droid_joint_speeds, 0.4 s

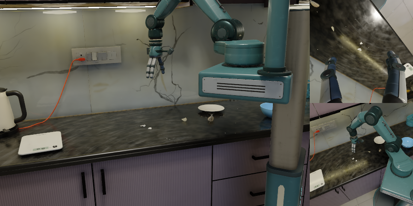R joints 50 -44 31 103 0 46 -96, 485 -145 1137, 0 0 -100, 0 100 0, 106, tips 0 -63 122, 10 62 123, -10 62 123. Torso joints 897. Camera -176 1020 1349, 48 -84 -25, -87 -49 -3

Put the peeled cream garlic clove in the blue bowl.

[0.00, 0.00, -0.01, -0.02, 0.00, 0.03, 0.00, 0.00, 0.000, 0.000, 0.000, 0.000, 0.000, 0.000, 0.000, 0.000, 0.000, -0.025]
